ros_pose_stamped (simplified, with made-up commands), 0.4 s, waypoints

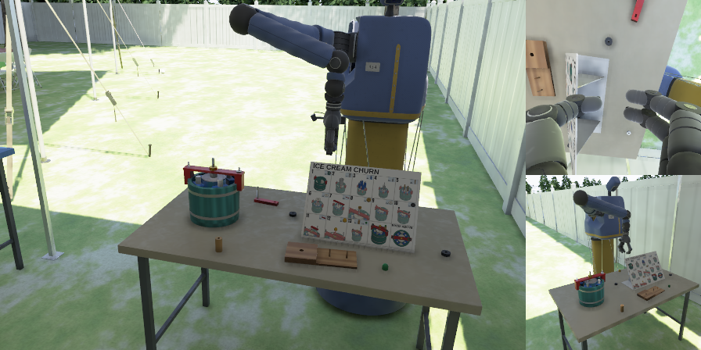R 588 -183 288, 0 -1 -100, -100 -7 0, 34, tips 0 -29 158, 15 28 160, -15 27 160. Base. Camera 2317 -8 822, -91 -24 -35, -26 97 1
pose: {position: {x: 0.5882, y: -0.1827, z: 0.2884}, orientation: {x: 0.732, y: -0.681, z: 0.003, w: 0.006}}
gripper: {position: 0.0336}
thumb: {thumb_x: 0.0000, thumb_y: -0.0287, thumb_z: 0.1585}
index: {index_x: 0.0152, index_y: 0.0276, index_z: 0.1605}
middle: {middle_x: -0.0152, middle_y: 0.0273, middle_z: 0.1602}
base: {forward: 0.0000, left: 0.0000, turn_left: 0.000}

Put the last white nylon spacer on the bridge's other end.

pose: {position: {x: 0.5316, y: -0.0447, z: 0.2645}, orientation: {x: 0.732, y: -0.681, z: 0.003, w: 0.002}}
gripper: {position: 0.0337}
thumb: {thumb_x: 0.0000, thumb_y: -0.0288, thumb_z: 0.1585}
index: {index_x: 0.0152, index_y: 0.0278, index_z: 0.1604}
middle: {middle_x: -0.0152, middle_y: 0.0274, middle_z: 0.1602}
